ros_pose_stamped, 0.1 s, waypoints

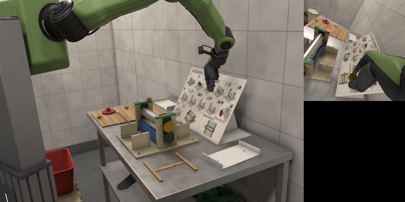R 491 -454 255, -4 -1 -100, 76 65 -4, 10, tips 15 30 124, 15 65 125, 7 45 63, -10 43 56. Base. Camera -514 -911 533, 77 58 -28, 58 -81 -6
pose: {position: {x: 0.4914, y: -0.4537, z: 0.2552}, orientation: {x: -0.416, y: -0.909, z: 0.014, w: 0.018}}
gripper: {position: 0.0102}
thumb: {thumb_x: 0.0152, thumb_y: 0.0297, thumb_z: 0.1241}
index: {index_x: 0.0149, index_y: 0.0649, index_z: 0.1254}
middle: {middle_x: 0.0066, middle_y: 0.0449, middle_z: 0.0629}
ring: {ring_x: -0.0100, ring_y: 0.0430, ring_z: 0.0556}
base: {forward: 0.0000, left: 0.0000, turn_left: 0.000}

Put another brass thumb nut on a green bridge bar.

pose: {position: {x: 0.4664, y: -0.4139, z: 0.2366}, orientation: {x: -0.317, y: -0.948, z: 0.010, w: 0.017}}
gripper: {position: 0.0000}
thumb: {thumb_x: 0.0161, thumb_y: 0.0438, thumb_z: 0.1200}
index: {index_x: 0.0169, index_y: 0.0520, index_z: 0.1214}
middle: {middle_x: 0.0066, middle_y: 0.0447, middle_z: 0.0631}
ring: {ring_x: -0.0099, ring_y: 0.0425, ring_z: 0.0557}
base: {forward: 0.0001, left: 0.0000, turn_left: 0.000}
